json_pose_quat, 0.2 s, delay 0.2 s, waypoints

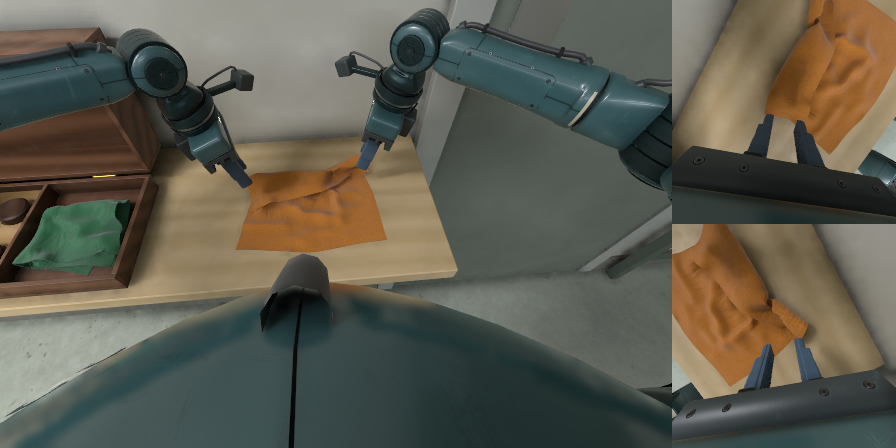R 520 -98 914, 8 25 -97, 95 -32 0, 30. L 497 124 914, 8 -24 -97, -95 -32 0, 30. Base. Head -5 55. Camera 101 -6 1304, 57 -5 -82, -9 -100 0
{"right": {"position": [0.520, -0.098, 0.914], "rotation": [0.077, -0.805, -0.578, -0.105], "gripper": 0.030}, "left": {"position": [0.497, 0.124, 0.914], "rotation": [0.076, 0.806, -0.577, 0.107], "gripper": 0.030}, "base": [0.000, 0.000, 0.000], "head": [-0.089, 0.960]}

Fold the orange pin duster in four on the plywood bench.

{"right": {"position": [0.493, -0.098, 0.917], "rotation": [0.059, -0.873, -0.471, -0.112]}, "left": {"position": [0.476, 0.124, 0.916], "rotation": [0.061, 0.873, -0.469, 0.116]}}
